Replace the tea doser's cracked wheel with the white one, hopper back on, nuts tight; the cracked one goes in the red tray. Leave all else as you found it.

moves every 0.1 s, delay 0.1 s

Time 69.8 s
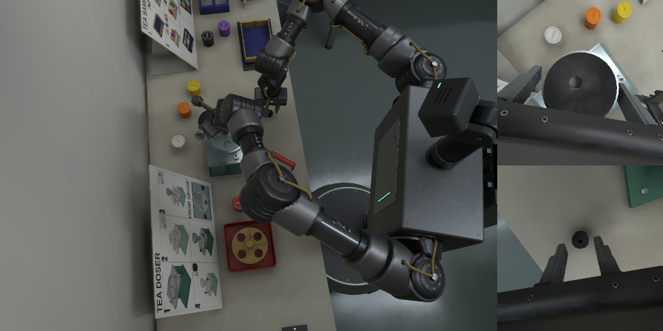C570 R519818416500600500400500501040e548715458 L470773382468590531570500572109e512693304

L516494485
L526491474501497499460e495481472
L534489467501493497460e496479468
L539493463502487493460e496483469
L540497464503479489460
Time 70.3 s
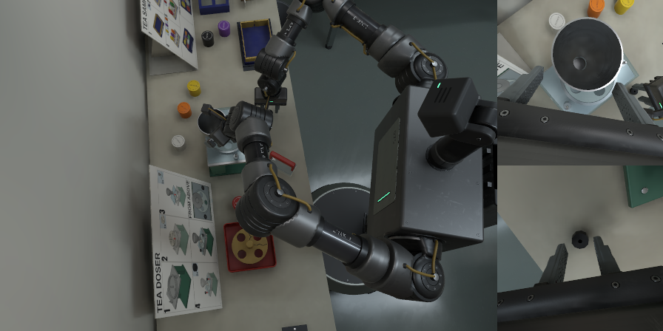C570 R519818416500600500400500501040e548715458 L480770373468590530566498575097e510687294

L540501465504473487460
L538503467504470486472
L536505469503469486500
L533509471502469486500
L530514474502468487500
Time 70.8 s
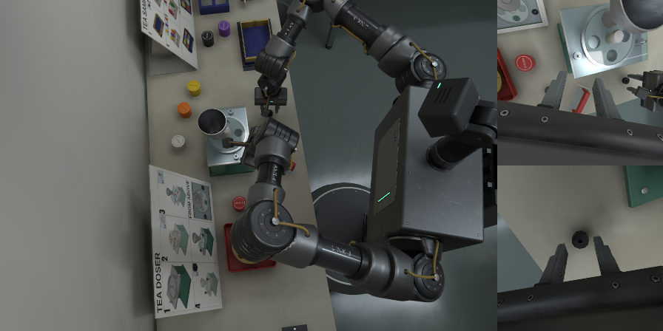C570 R519818416500600500400500501040e548715458 L500770355475594524525482595040e508684282

L525520478501468488500e495510497
L521525482500468488500e495514502
L517529485500468489500e493520504
L514533488500467489500e492526505
L511536490499467490500
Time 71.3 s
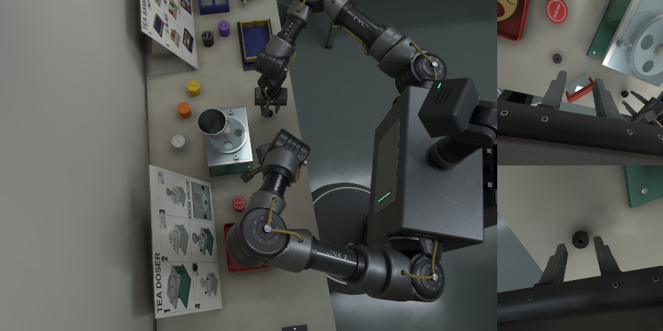C570 R519818416500600500400500501040e548715458 L512781345484598515465480592040e505691281

L509539492499467491500
L506542495498468492500
L504545497497467493500
L503546497497467493500
L503544498497469494500
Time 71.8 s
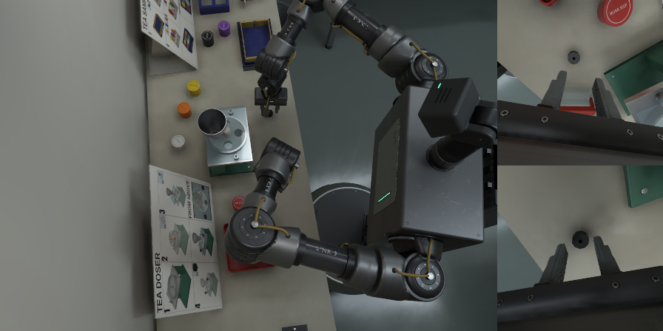C570 R519818416500600500400500501040e548715458 L516802341494600506418491556040e501709285

L501540498497473495500
L501529499498480497500e500522507
L501514500499490499500e501509504
hold
hold
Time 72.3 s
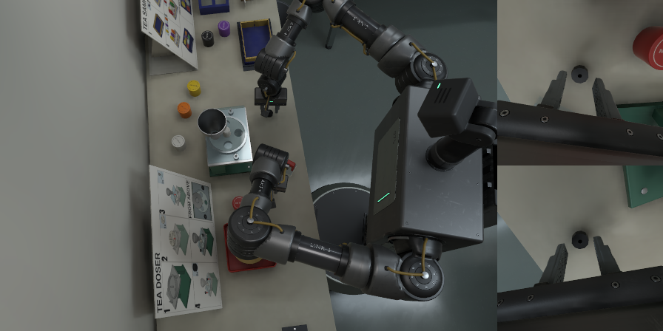C570 R518818416500600500400500501040e548715458 L517819341500600500402500519040e501723288

hold
hold
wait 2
L499500500
hold
L500500500
